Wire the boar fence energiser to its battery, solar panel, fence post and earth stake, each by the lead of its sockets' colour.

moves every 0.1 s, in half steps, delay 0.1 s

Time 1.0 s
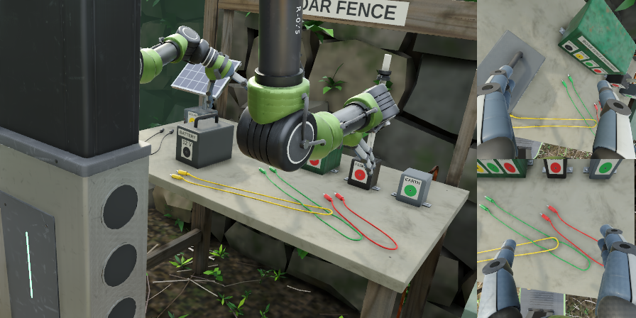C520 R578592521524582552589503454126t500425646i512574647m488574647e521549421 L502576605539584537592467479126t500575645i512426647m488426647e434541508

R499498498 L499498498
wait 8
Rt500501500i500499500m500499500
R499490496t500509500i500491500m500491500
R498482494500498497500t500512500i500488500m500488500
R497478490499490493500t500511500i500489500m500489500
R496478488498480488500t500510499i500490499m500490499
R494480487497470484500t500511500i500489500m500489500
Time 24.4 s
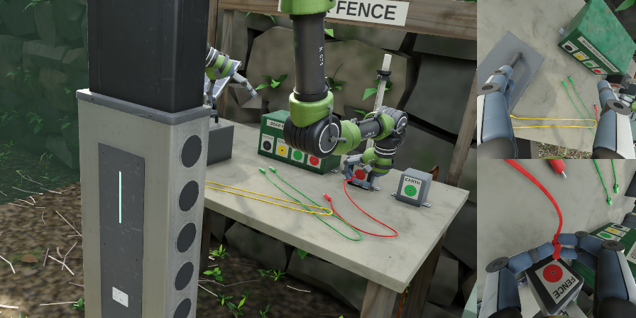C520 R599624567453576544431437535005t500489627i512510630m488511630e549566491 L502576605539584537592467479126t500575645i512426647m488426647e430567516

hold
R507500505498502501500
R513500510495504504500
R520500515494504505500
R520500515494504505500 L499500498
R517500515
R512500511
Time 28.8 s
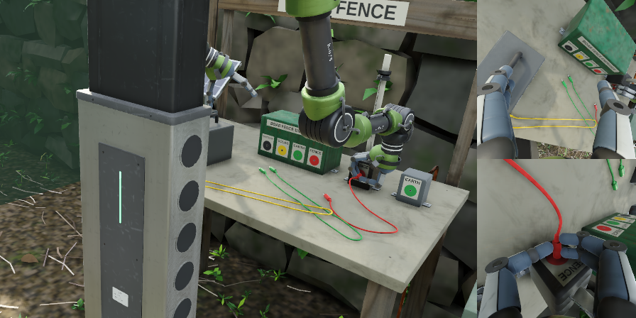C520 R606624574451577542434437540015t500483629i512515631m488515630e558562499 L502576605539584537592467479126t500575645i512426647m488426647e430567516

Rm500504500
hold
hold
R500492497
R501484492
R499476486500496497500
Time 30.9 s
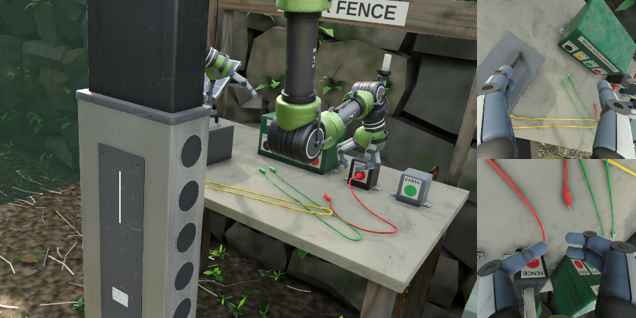C520 R593611558472594518404472501025t500478630i512520631m488521631e537568481 L502576605539584537592467479126t500575645i512426647m488426647e430567516

R464504475497470474500
R464508475497470474500
R464512475497472477500
R465516477497472477500
R467522478498474478500
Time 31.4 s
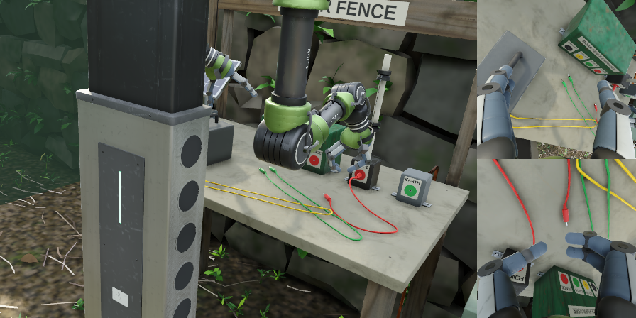C520 R587613553486598511402488482025t500478630i512520631m488521630e529569471 L502576605539584537592467479126t500575645i512426647m488426647e430567516

R468526480499476480500
R473532483499480483500
R479536486498486488500
R484536490499492493500
R489532493
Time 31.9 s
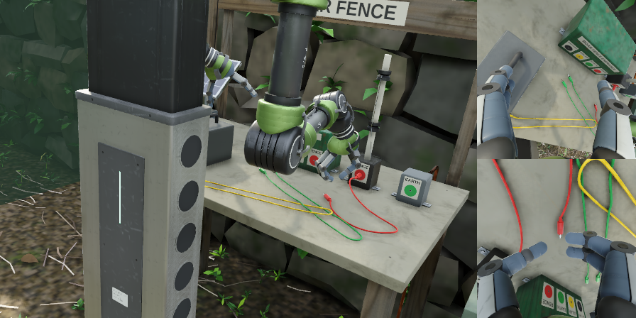C520 R582619549497600508405500468025t500478630i512520631m488521630e525568463 L502576605539584537592467479126t500575645i512426647m488426647e430567516

R493524495
R497514497
hold
hold
hold
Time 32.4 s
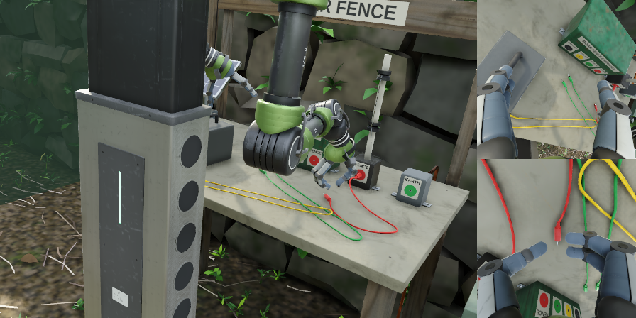C520 R581623549498600508406501467025t500478630i512520631m488521630e525567462 L502576605539584537592467479126t500575645i512426647m488426647e430567516

R499514498500508500500
R496530498500516500500
R495544497501520502500
R493548498501518502500
R496544498500512500500
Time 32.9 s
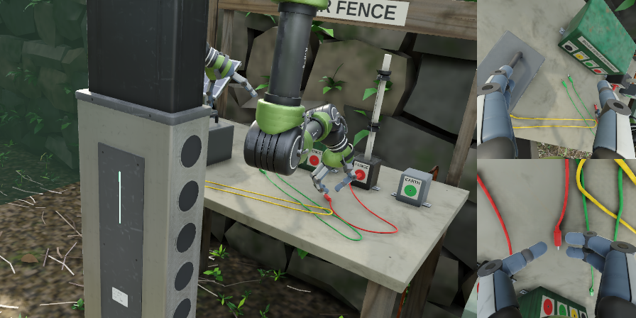C520 R580629549498600509403500476025t500478630i512520631m488521631e525568463 L502576605539584537592467479126t500575645i512426647m488426647e430567516

R497538500
R499530498500504500500
R499524498
hold
hold
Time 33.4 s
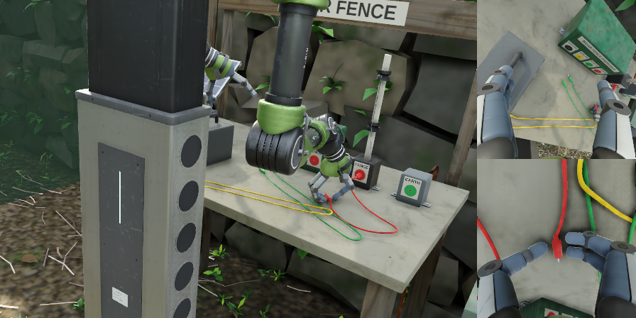C520 R580634549498600509402500479024t500479629i512520630m488521630e526568463 L502576605539584537592467479126t500575645i512426647m488426647e430567516

R497508497
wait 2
Rt500504501i500496501m500495500
hold
Ri500496501m500495500
Rt500504501i500495500m500495500
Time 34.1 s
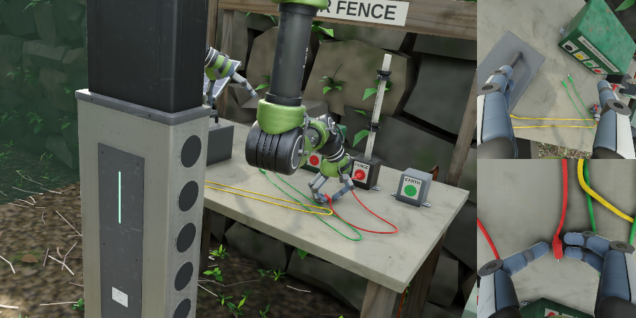C520 R580634549499600509402501479018t500482629i512517630m488517631e526568463 L502576605539584537592467479126t500575645i512426647m488426647e430567516

Rt500504501i500495500m500495500
Rt500504501m500495500
Rt500504501i500496501m500495500
Rt500499501i500496501m500499500
Rt500499501i500500501
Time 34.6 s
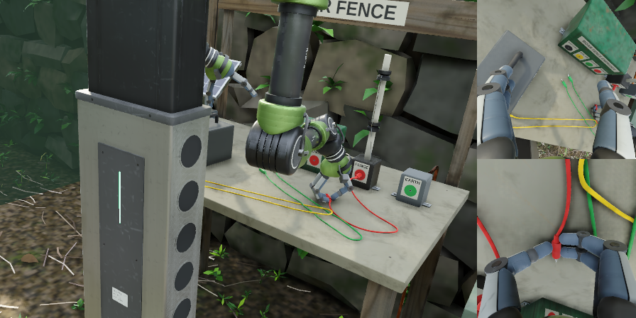C520 R580634549499600509402501479008t500486628i512512630m488512631e526568463 L502576605539584537592467479126t500575645i512426647m488426647e430567516

Rt500502499i500499499m500498498
Rt500505498i500498499m500496498
Rt500507497i500497498m500495497
Rt500506498
Rm500495498
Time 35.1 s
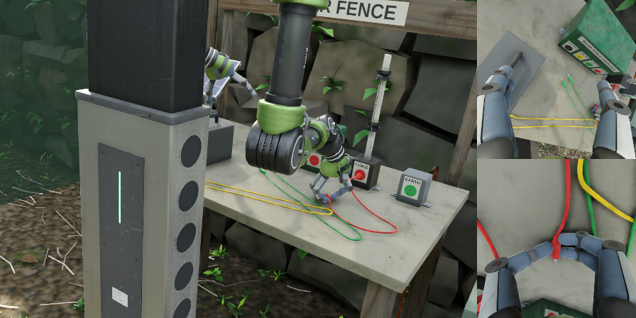C520 R580635549498600509402500479006t500487628i512511629m488511630e526568463 L502576605539584537592467479126t500575645i512426647m488426647e430567516

hold
hold
R497496497t500508496i500494497m500493496
R496484498t500510494i500493496m500491495
R495470504501504504500i500492496
R494460508502510509500
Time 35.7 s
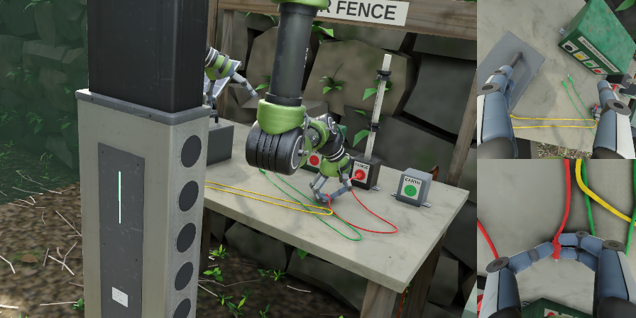C520 R580634549498600509402500479005t500488627i512511629m488511630e526568463 L502576606539584537592467479126t500575645i512426647m488426647e430567516

R490456516503516513500
R486456521504520515500
R484460528504522517500
R480464532505524519500
R479468535504526520500
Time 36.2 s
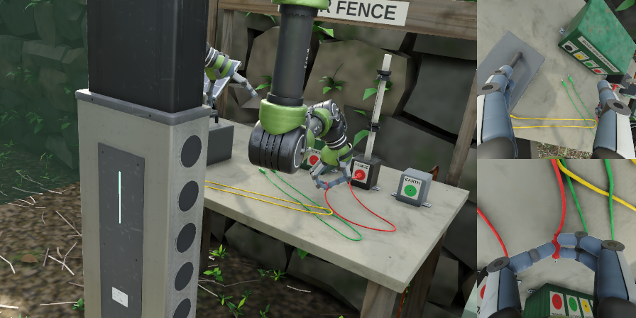C520 R577625554489599512401490492003t500490626i512510629m488510630e528568468 L502576606539584537592467479126t500575645i512426647m488426647e430567516

R478472539505528522500
R477476542505528522500
R476480543505528522500
R477484545505528522500
R477488545505528522500
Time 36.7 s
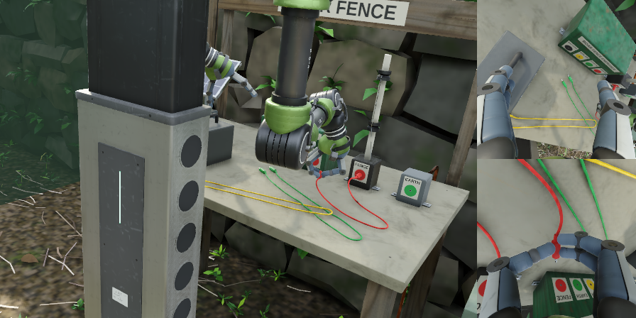C520 R573621561478596518403476509003t500490626i512510629m488510630e531569474 L502576606539584537592467479126t500575645i512426647m488426647e430567516

R480490548506528523500
R478494549506528523500
R479496550505528522500
R481498552505528522500
R482502554505528519500
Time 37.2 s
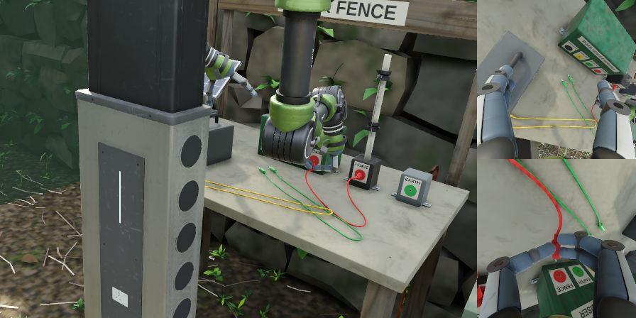C520 R568619573467590528413460528003t500490626i512510629m488510630e536568484 L502576605539584537592467479126t500575645i512426647m488426647e430567516

R483506555505526519500
R487512557505524519500
R490514557504522517500
R495518553503516513500
R498518548
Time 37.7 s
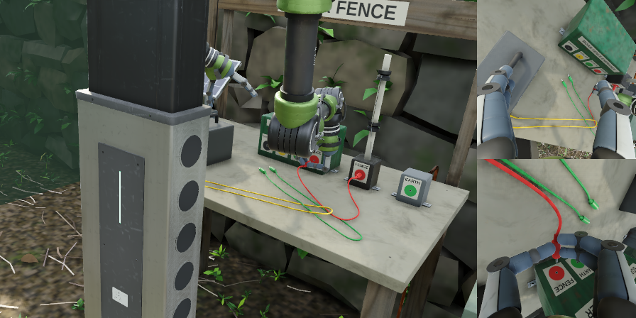C520 R565622585462585536424449540003t500490626i512510629m488510631e539567492 L502576606539584537592467479126t500575645i512426647m488426647e430567516

R503518539
R504514527
R503510516
R501504507502502499500
hold
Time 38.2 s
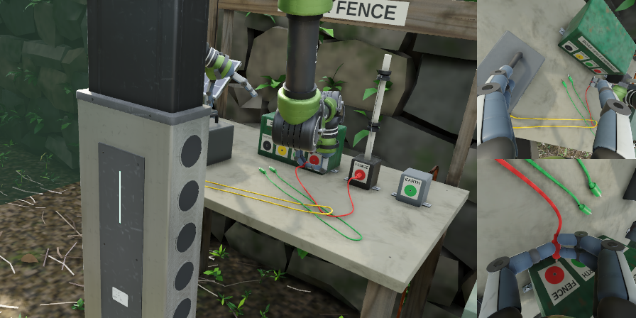C520 R566624591461584537426448542003t500490626i512510629m488511631e541566497 L502576606539584537592467479126t500575645i512426647m488426647e430567516

hold
hold
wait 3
R508498506498500501500
R517496515497500503500
R522496521495502504500
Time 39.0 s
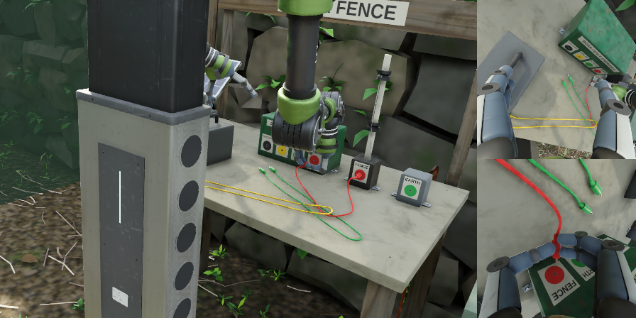C520 R566624591462584537426448542003t500490626i512510629m488511631e542565499 L502576605539584537592467479126t500575645i512426647m488426647e430567516

R523498522
R518498519497502503500
R514498514
R509498511
R509498511t500507497m500490494
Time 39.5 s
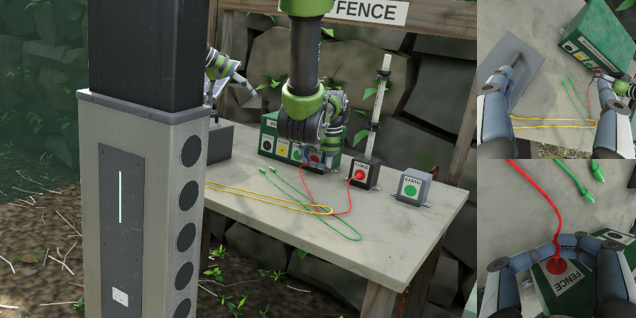C520 R570624595460584536427447544003t500490626i512510629m488511631e545563504 L502576606539584537592467479126t500575645i512426647m488426647e430567516

R510498512
R510498512
R508500509
Rt500509495i500496499m500489494
hold
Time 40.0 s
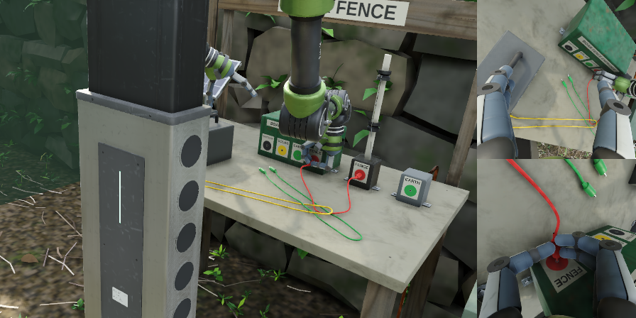C520 R571625597460585535427447544002t500490627i512506628m488510630e546563506 L502576605539584537592467479126t500575645i512426647m488426647e430567516

hold
hold
Rt500509495m500487493
hold
R505496506
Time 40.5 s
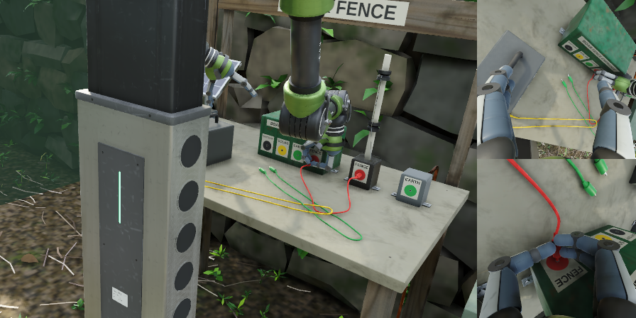C520 R572625597460585535427447544000t500491627i512505628m488511631e546562506 L502576605539584537592467479126t500575645i512426647m488426647e430567516

R506496508
hold
hold
Ri500499499m500486491
hold
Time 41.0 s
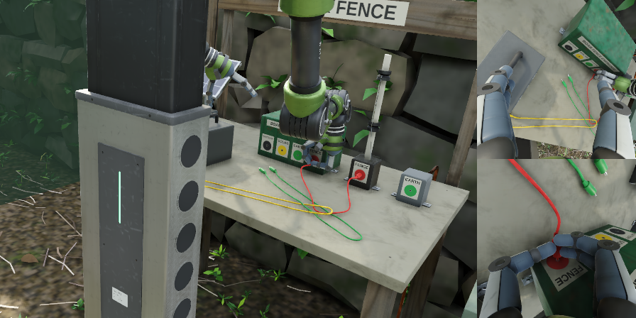C520 R572625597460585535427447544000t500491627i512505628m488511632e546562507 L502576605539584537592467479126t500575645i512426647m488426647e430567516

hold
R505498509
R507498512t500514490i500494498m500481487
R511496514500500500500t500519485i500490495m500477483
R513496515t500519484
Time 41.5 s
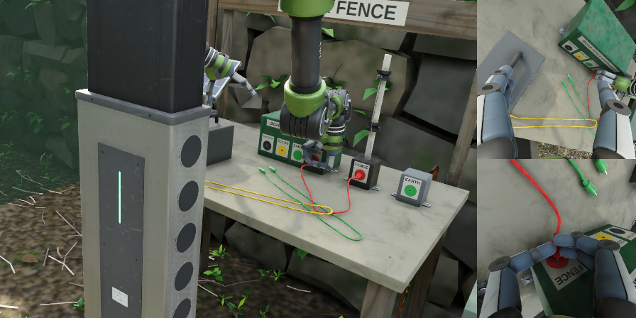C520 R572624597460585535427447544000t500491627i512504627m488511632e546562507 L502576605539584537592467479126t500575645i512426647m488426647e430567516

R514496517500498500500t500520484i500493497m500475482
R515496521500498500500i500490493m500477485
R516494523500498500500
R519494526
hold
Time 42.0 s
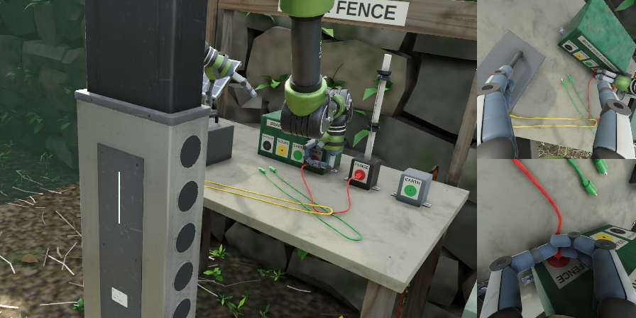C520 R573624597459585534427447544000t500494625i512501626m488513633e548561510 L502576605539584537592467479126t500575645i512426647m488426647e430567516

R508500516502500499500t500515490i500491495m500475483
Rt500510494i500490496m500479486
hold
R511504504497502500500t500510493i500489495m500480486
Ri500488495m500480486
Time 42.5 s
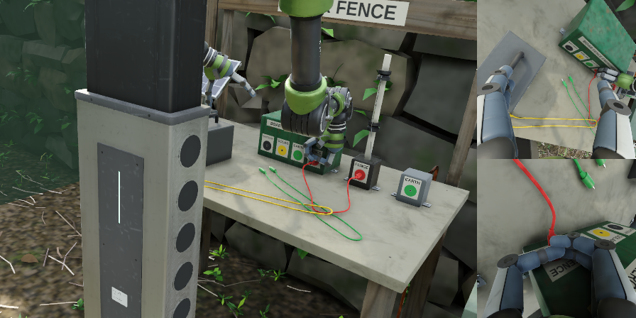C520 R573623600459584536427447543000t500502621i512500625m488506631e548561510 L502576605539584537592466479126t500575645i512426647m488426647e430567516

R511506504m500479486
Rt500510492
Rt500507495i500491497m500482488
R503502500500500500500t500504497i500493499m500484490
Rt500501499i500496500m500487492
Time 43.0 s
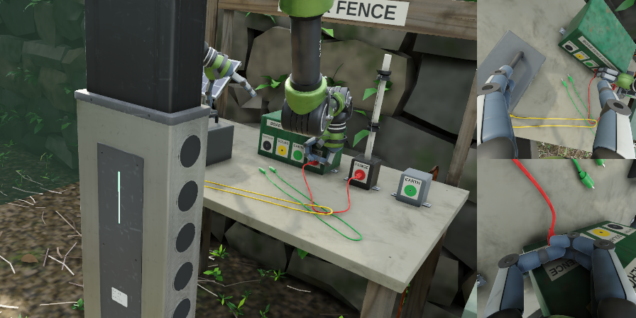C520 R573623600460584536427447543000t500502622i512500625m488505632e548561510 L502576605539584537592466479126t500575645i512426647m488426647e430567516

Rt500498501i500499502m500490494
Rt500495503i500503504m500493496
Rt500492505i500506505m500496498
Ri500506505
R505504496500502500500t500491504i500509505m500499498
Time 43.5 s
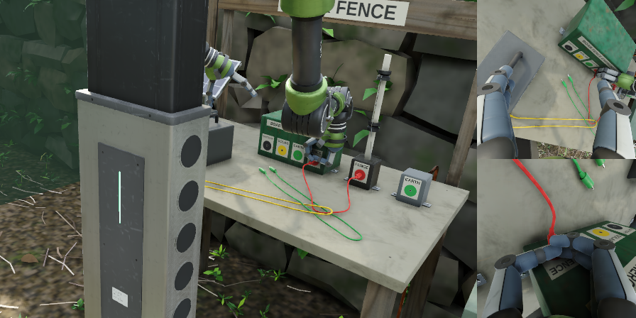C520 R573623600460584536427447543000t500497624i512500626m488506633e548561510 L502576605539584537592467479126t500575645i512426647m488426647e430567516

R504502489502504499500t500485504i500517506m500507498
R503500485503504497500t500479504i500522506m500513498
R500500482503504497500t500481503i500521504m500513498
R499498483t500490501m500511499
R498496488502502499500t500497501i500504500m500505500
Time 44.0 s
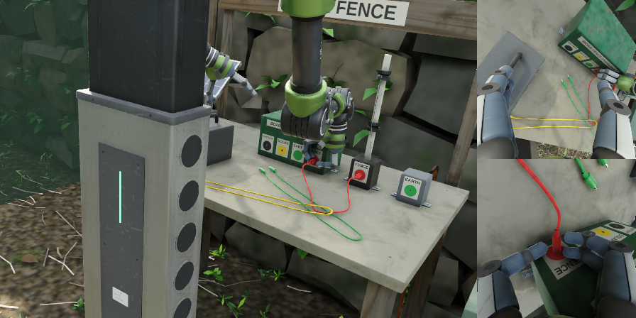C520 R574623598462584537427447544028t500476628i512523632m488519630e546563506 L503576606539584537592467479126t500575645i512426647m488426647e430567516

Rt500500501
Rt500501500i500498499
Rt500502500
hold
Ri500499500
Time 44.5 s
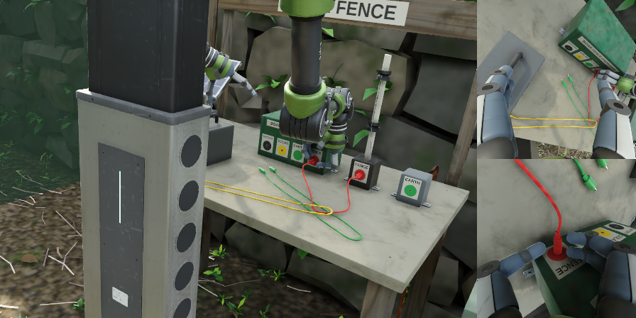C520 R574623597462584538427447544027t500477629i512522631m488521630e546563506 L502576606539584537592467479126t500575645i512426647m488426647e430567516

Ri500499500
R497500500t500501501i500498500
R494508502
R492512506i500499500
R491514508502500499500
R492510506
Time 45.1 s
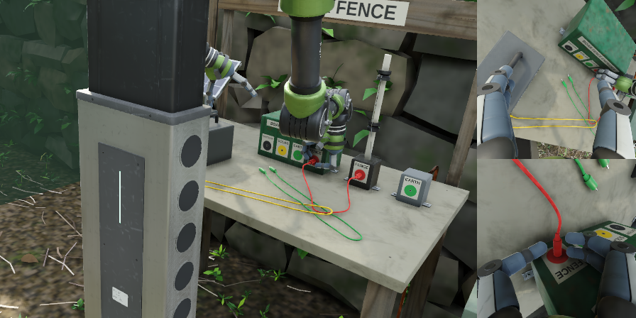C520 R573624598462584538427447544025t500478630i512520631m488521630e546563506 L502576605539584537592467479126t500575645i512426647m488426647e430567516

R495506504
hold
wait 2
Rt500505500i500495500m500495500
hold
Rt500505500i500495500m500495500
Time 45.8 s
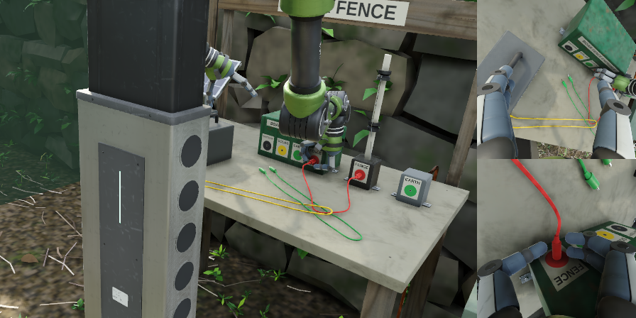C520 R573625599462584538427448544023t500479630i512520631m488520631e546563506 L502576606539584537592467479126t500575645i512426647m488426647e430567516

Rt500505500i500495500m500495500
Rt500505500i500495500m500495500
Rt500505500i500495500m500495500
Rt500501500i500495500m500495500
Rt500502498i500498498m500499499
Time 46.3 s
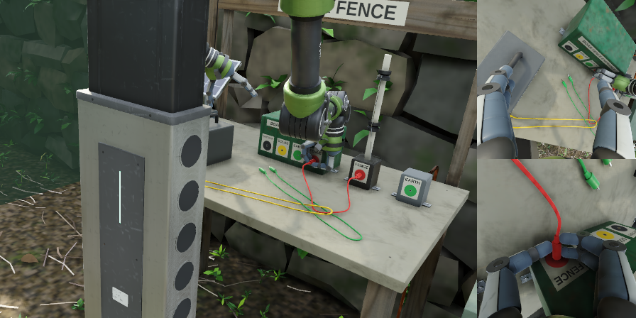C520 R573625599462584538427448544008t500486630i512512632m488512631e546563506 L502576605539584537592467479126t500575645i512426647m488426647e430567516

Rt500507495i500496496m500496497
Rt500512492i500493495m500493495
Rt500512492i500492495m500492495
Ri500491496m500492496
hold
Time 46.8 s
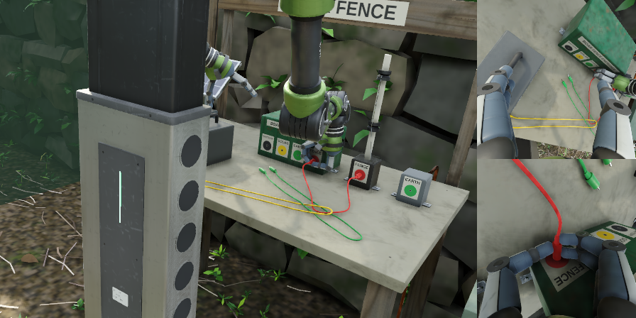C520 R573625599462584538427448544006t500488628i512511630m488512630e546563506 L502576606539584537592467479126t500575645i512426647m488426647e430567516

hold
R501496502t500513492i500490495m500490495
R505496503498498501500t500519485i500484491m500484491
R507496505t500521482i500482489m500482489
R509496508498498501500
R510494510
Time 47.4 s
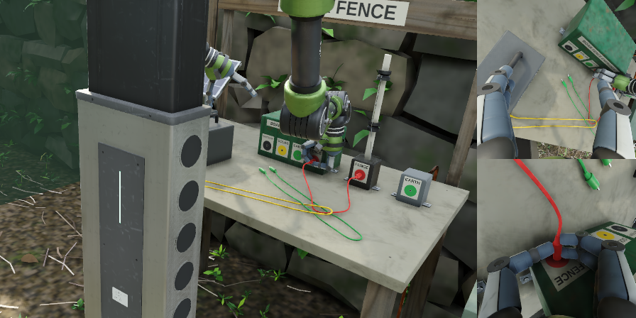C520 R573625599461584537427447544004t500490626i512511630m488512630e546562508 L502576605539584537592467479126t500575645i512426647m488426647e430567516

R512494511t500520485
hold
R510494512
hold
hold
hold
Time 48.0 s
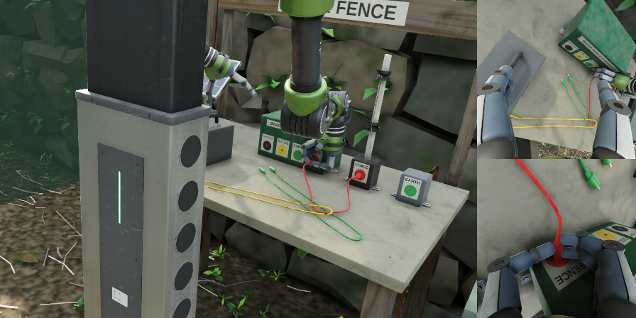C520 R573625599461585537427447544004t500490626i512511630m488512630e547562509 L502576605539584537592467479126t500575645i512426647m488426647e430567516

R504494505t500517488i500484490m500484490
R500494497t500514491i500486492m500487492
R498494494t500511494i500489494m500490494
R496494493t500507497i500492496m500492496
Rt500505498i500495497m500495497
Rt500504499i500495498m500496498
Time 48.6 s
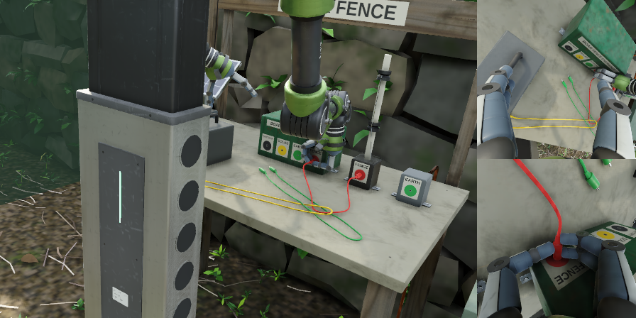C520 R573625599461584537427447544006t500489627i512511631m488512631e546562507 L503576606539584537592467479126t500575645i512426647m488426647e430567516

Rt500504499i500496498
Rt500503499m500496498
hold
Ri500496498m500497499
Rt500502499i500498498m500498499
Rt500497500i500502499m500502499
Rt500492500i500507499m500506499
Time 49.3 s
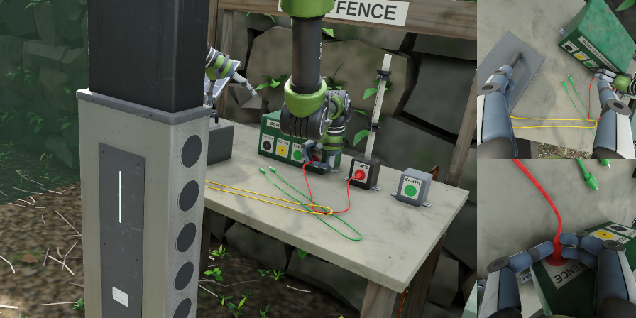C520 R573625599461584537427447543008t500488629i512512631m488513631e546562507 L502576606539584537592467479126t500575645i512426647m488426647e430566516

Rt500491501i500508500m500507500
Rm500506500
hold
Rt500499500
hold
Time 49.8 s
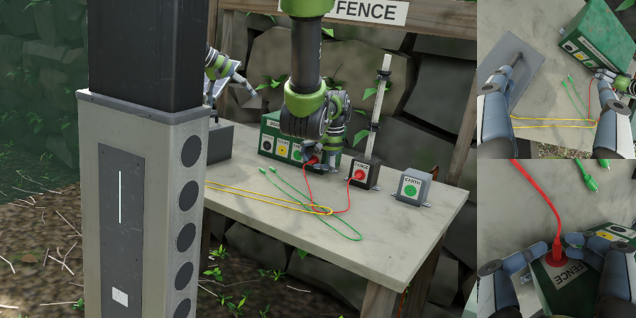C520 R573625599461584537427447543025t500478630i512520631m488520630e546562507 L502576606539584537592467479126t500575645i512426647m488426647e430567516

R499494496 L497494497
R500484487 L493484498
R498474473500496497500 L490472500
R497466458501490494500 L487460506501500502500
R493464444500484490500 L482454512505502503500
R487464433498478488500 L478452521507502505500
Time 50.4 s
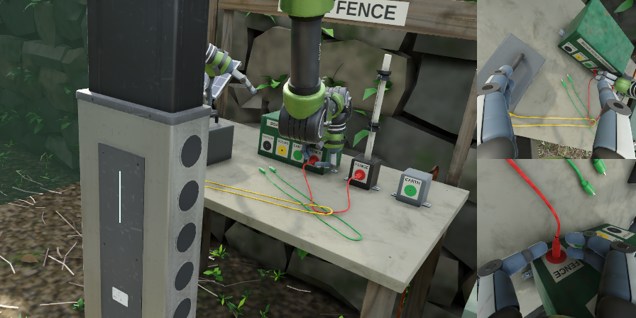C520 R573621594462585536425449541025t500478630i512520631m488520630e544564502 L501572606539584537592467479126t500575645i512426647m488426647e431567518

R482466427497472487500 L474454529508502506500
R477468428499468486500 L472460536509502508500
R476472432499468486500 L470466542509502508500
R472476437497466484500 L470472545509504508500
R470480447497466484500 L470480548511504507500
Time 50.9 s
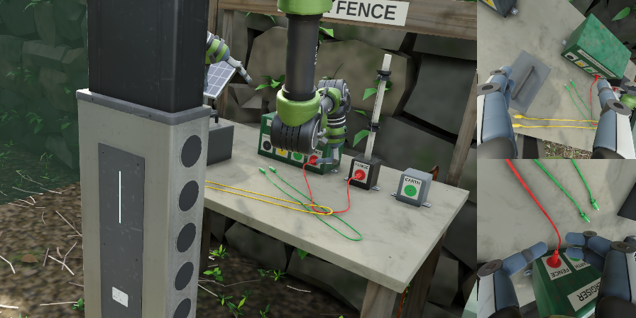C520 R569615581464589528414457526025t500478630i512520631m488520630e538567490 L496564613536584541593473476126t500575645i512426647m488426647e436568527

R467482457497464484500 L472486548512504508500
R465486467499464483500 L472492548512502508500
R464488475499466483500 L475496546510502510500
R463492486499466483500 L477500542509502508500
R462494498499464483500 L479506538508502506500
